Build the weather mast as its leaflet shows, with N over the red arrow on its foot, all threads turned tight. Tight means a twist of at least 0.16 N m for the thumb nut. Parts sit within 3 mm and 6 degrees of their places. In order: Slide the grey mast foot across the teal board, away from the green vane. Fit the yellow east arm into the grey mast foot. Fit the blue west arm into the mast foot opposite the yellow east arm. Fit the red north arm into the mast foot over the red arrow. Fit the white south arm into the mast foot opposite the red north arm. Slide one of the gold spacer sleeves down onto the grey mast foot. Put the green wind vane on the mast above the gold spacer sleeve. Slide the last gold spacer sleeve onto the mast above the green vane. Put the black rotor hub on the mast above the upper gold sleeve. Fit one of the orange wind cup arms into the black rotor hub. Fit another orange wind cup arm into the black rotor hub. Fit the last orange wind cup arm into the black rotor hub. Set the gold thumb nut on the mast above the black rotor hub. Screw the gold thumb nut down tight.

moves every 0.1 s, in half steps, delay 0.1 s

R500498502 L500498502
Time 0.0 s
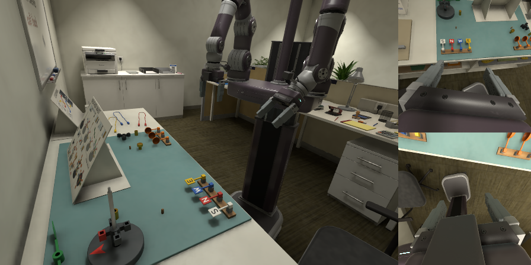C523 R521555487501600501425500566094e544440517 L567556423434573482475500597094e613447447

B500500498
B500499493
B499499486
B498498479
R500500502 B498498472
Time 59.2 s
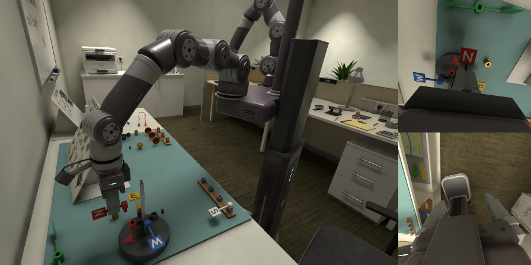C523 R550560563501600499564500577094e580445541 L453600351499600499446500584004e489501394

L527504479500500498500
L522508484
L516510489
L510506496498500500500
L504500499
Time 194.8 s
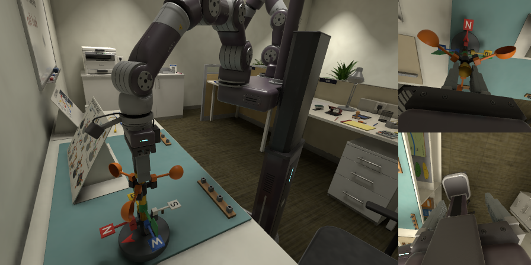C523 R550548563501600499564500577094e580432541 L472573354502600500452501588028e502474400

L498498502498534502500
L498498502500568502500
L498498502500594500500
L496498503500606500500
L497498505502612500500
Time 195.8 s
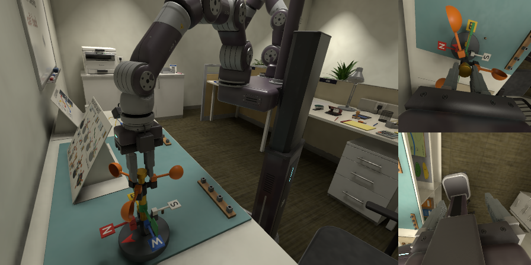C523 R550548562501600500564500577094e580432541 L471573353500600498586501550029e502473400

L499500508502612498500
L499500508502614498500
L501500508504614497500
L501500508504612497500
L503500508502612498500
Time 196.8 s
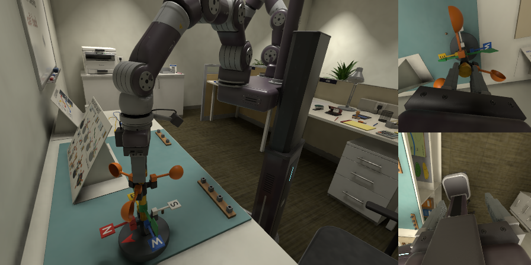C523 R550548563501600500564500577094e580432541 L471573354500600499505499400029e502473400

L505500503502614498500
L505500503502612498500
L505498503500612498500
L504498501500614498500
L502500502502614498500
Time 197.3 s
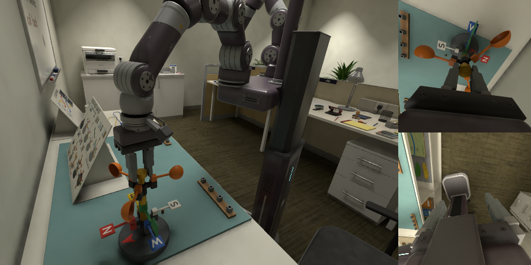C523 R550548563501600499564500577094e580432541 L471573354500600499417499444029e501473400

Re498500500 L502498502502612498500e500510502
L502498502500600498500
L502498500500584500500
L500498500500552500500
hold
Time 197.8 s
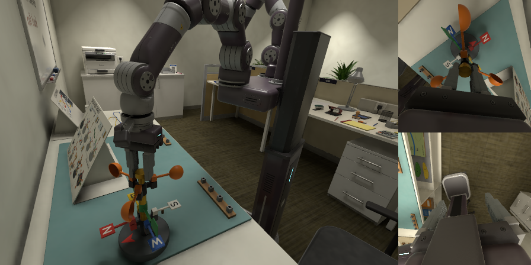C523 R550548563501600499564500577094e580432541 L471574354500600499404500528029e502474400

L500498500
hold
L500500500500500500510
L500500500500500500508
hold
hold
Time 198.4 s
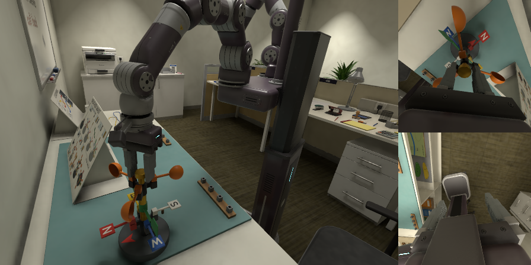C523 R550548563501600499564500577094e580432541 L471574354500600499405500532037e502474400

L503496504498494500500
L503496504498466500500
L500498502500434500500
L500498500500412500500
L500498500498398500500
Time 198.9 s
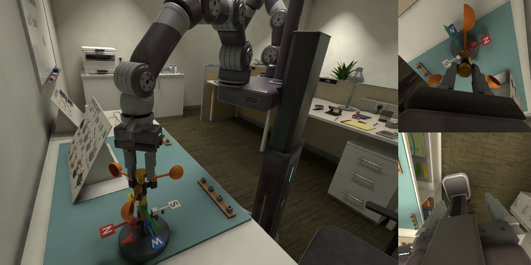C523 R550548563501600499564500577094e580432541 L471574354500600499400500508037e502474400

L502498502498392500500
L503498504500392500500
L502498502500392500500
L500498502498392500500
L500498502498392500500
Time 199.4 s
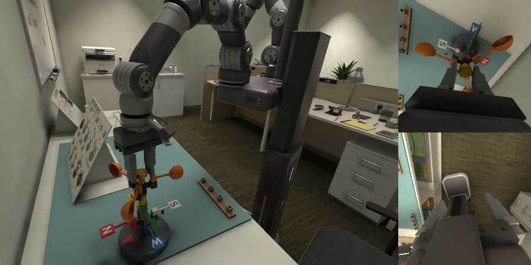C523 R550548563501600499564500577094e580432541 L471574354501600499436500423037e502474400

L500498502500392502500
L502498502500392502500
L502498502500392500500
L502498502498392500500
L500498502498392500500
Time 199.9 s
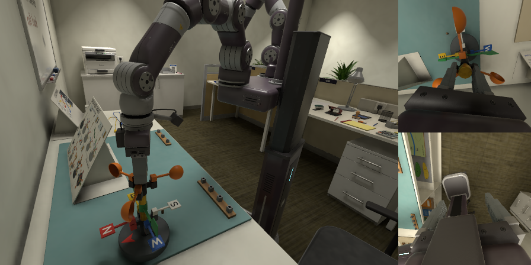C523 R550548563501600499564500577094e580432541 L471574354500600499530499405037e502474400

L500498502500392500500
L500498502500392500500
L502498502498392502500
L502496502498392502500
L502496502500392500500
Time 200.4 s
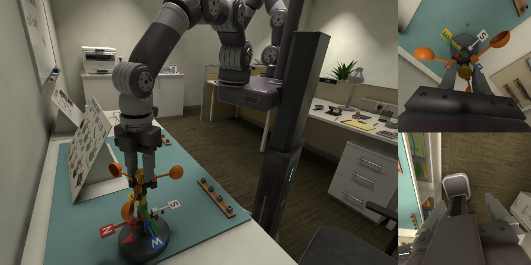C523 R550548563501600499564500577094e580432541 L471574354500600499596500473037e501473400

L500498502500392500500
L500498502498392500500
L500498502498392500500
L500498502498392502500
L502498502498394502500
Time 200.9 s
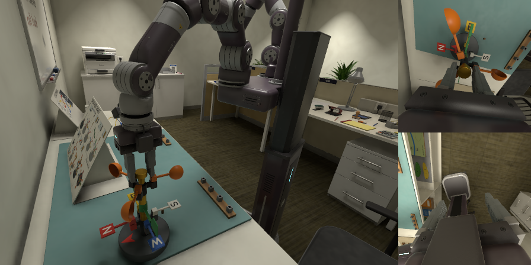C523 R550548563501600499564500577094e580432541 L471574354500600499575500566037e501473400

L502496502500402500500
L500498502500416500490
L500498502498452500500
L502498502498482500500
L503498504500498500500
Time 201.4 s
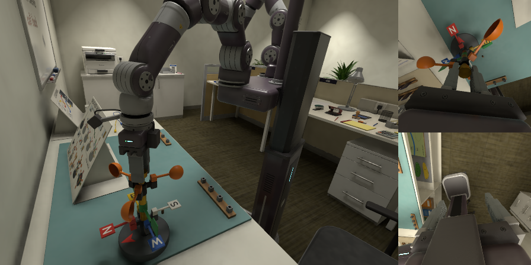C523 R550548563501600500564500577094e580432541 L471574354500600499508501600029e501473400

hold
L503498504500502500497
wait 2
L503498504500534500500
L503498504502568500500
L503498504502592500500
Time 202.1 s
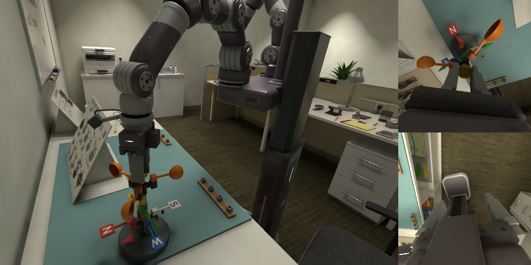C523 R550548563501600499564500577094e580432541 L471574354500600499515501599029e502473400

L503498504500604500500
Re498500500 L503498504500608498500e501508504
L503498504502610498500
L503498504502610498500
L503498504502608500500
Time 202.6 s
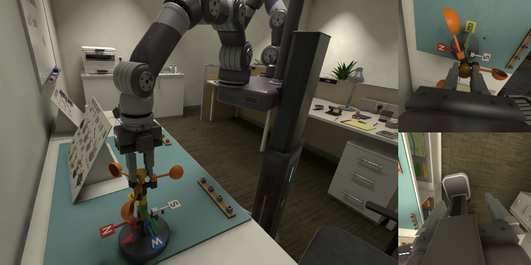C523 R550548563501600500564500577094e580432541 L471574354500600499592500539029e502474400

L501498504502608500500
L501498504502608498500
L501498504500608498500
L500498502500608500500
L500498502502608500500
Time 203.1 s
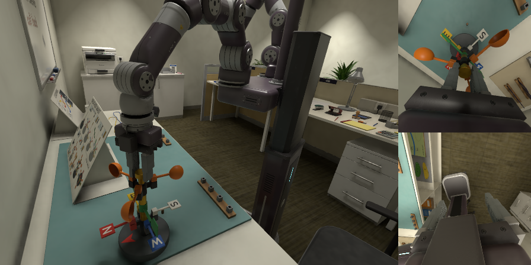C523 R550548563501600500564500577094e580432542 L471574354500600499588499453029e502473400

L501498504502608498500
L501498504500610498500
L501498504500608500500
L501498504500608500500
L501498504502608500500
